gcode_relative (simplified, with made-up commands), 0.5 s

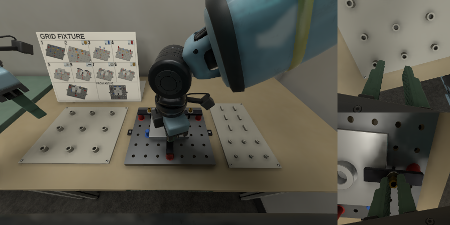R 395 -4 79, -1 1 -100, -95 -32 0, 12. L 425 366 159, 0 -1 -100, -51 -86 0, 29. Base. Head 0 48. Camera 214 1 385, 67 0 -74, 0 -100 0

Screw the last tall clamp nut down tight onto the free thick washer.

T1 G91 G1 X0.1 Y0.0 Z0.0 A0.0 B0.5 C-0.4 S27.1
